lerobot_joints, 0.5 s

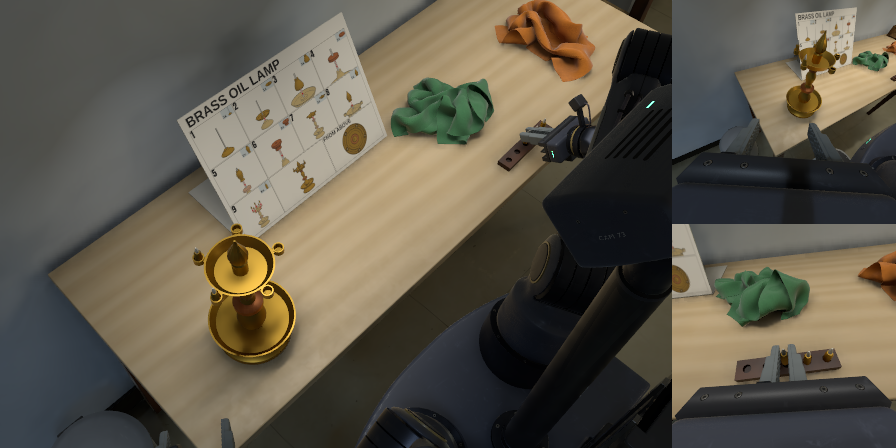R joints 58 37 -20 105 97 57 25, 361 -574 46, 83 -2 -56, -2 -100 0, 11. L joints 5 -29 -49 123 25 62 77, 268 373 289, 69 -44 -58, -53 -85 0, 69. Torso joints 499. Base. Camera -48 428 1199, 39 -39 -84, -70 -71 0
{"right_j1.pos": 58.0, "right_j2.pos": 37.5, "right_j3.pos": -20.0, "right_j4.pos": 104.6, "right_j5.pos": 97.3, "right_j6.pos": 57.2, "right_j7.pos": 25.2, "right_grip.pos": 10, "left_j1.pos": 5.0, "left_j2.pos": -28.6, "left_j3.pos": -48.7, "left_j4.pos": 122.8, "left_j5.pos": 25.1, "left_j6.pos": 61.8, "left_j7.pos": 76.9, "left_grip.pos": 63, "t1.pos": 498.6, "forward.pos": 0.0, "left.pos": 0.0, "turn_left.pos": 0.0}

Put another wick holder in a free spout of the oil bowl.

{"right_j1.pos": 48.9, "right_j2.pos": 28.5, "right_j3.pos": -17.8, "right_j4.pos": 115.0, "right_j5.pos": 93.0, "right_j6.pos": 52.2, "right_j7.pos": 23.7, "right_grip.pos": 0, "left_j1.pos": 5.0, "left_j2.pos": -28.6, "left_j3.pos": -48.7, "left_j4.pos": 122.8, "left_j5.pos": 25.1, "left_j6.pos": 61.8, "left_j7.pos": 76.9, "left_grip.pos": 63, "t1.pos": 498.5, "forward.pos": 0.0, "left.pos": 0.1, "turn_left.pos": 0.0}
